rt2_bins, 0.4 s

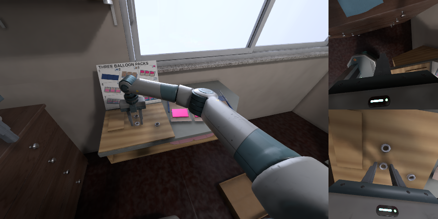R 656 71 25, 0 0 -100, 6 -100 0, 46. L 469 469 212, 0 0 -100, 100 0 0, 0. Base. Head -9 40. Camera 139 -11 558, 75 -12 -65, -16 -99 0

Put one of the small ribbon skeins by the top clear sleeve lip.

0 128 128 128 128 128 128 201 128 128 128 128 128 128 255 128 128 128 128 128
